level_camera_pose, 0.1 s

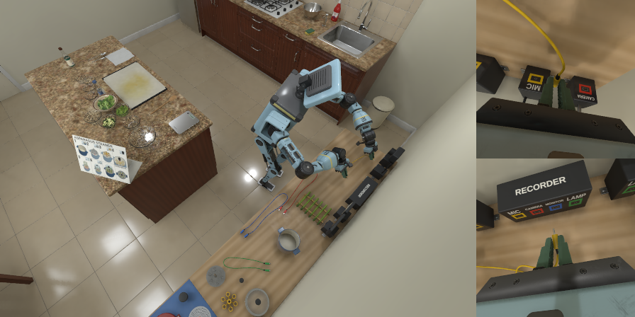R 750 1528 779, 41 80 -44, -73 0 -69, 11. L 1012 1565 952, 38 83 -40, 72 0 69, 11. Base. Camera 1643, -2 85 52, 100 2 0
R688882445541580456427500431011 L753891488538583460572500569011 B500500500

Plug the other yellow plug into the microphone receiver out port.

R688882445541580456427500431000 L750892484538583460572500569000
